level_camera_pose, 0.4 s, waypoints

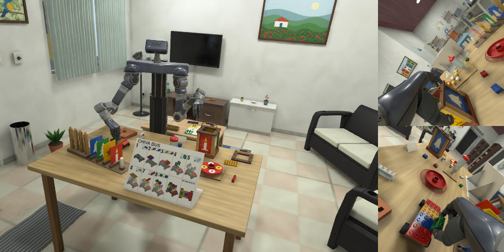R -500 816 1769, 0 100 0, 92 0 -40, 15, tips 15 25 124, 15 66 125, 6 45 63, -10 43 55, -22 42 51. L 104 663 1905, 13 88 -47, 32 41 85, 80, tips 15 1 124, 24 -94 125, 6 -94 126, -10 -40 66, -22 -39 59. Base. Camera 906, 2 37 93, 100 -6 0
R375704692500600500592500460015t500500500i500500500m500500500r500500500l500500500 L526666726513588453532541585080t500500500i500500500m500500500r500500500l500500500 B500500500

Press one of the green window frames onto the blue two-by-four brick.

R375705692500600500592500460000t502517496i503483495 L526666726513587453532541585080
